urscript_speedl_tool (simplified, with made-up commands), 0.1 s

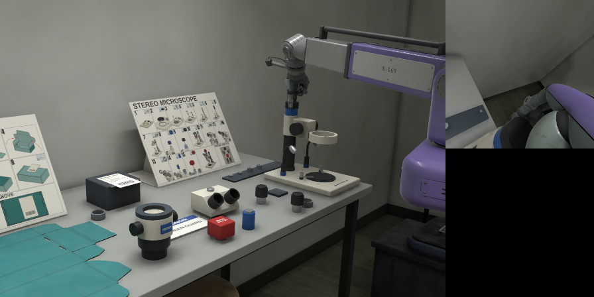R 246 267 1725, -1 100 0, 25 0 97, 38, tips 13 21 122, 25 72 123, 7 74 124, -8 29 64, -17 31 56. Base. Camera 530, 1 24 97, 100 -3 0

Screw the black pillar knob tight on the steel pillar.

speedl(in_tool([0.024, -0.008, 0.006, 0.04, 0.07, -1.89]), a=5)
rq_move(194)
set_thumb([0.000, 0.000, 0.000])
set_index([0.000, 0.000, 0.000])
set_middle([0.000, 0.000, 0.000])
set_ring([0.000, 0.000, 0.000])
set_little([0.000, 0.000, 0.000])
set_base([0.000, 0.000, 0.00])
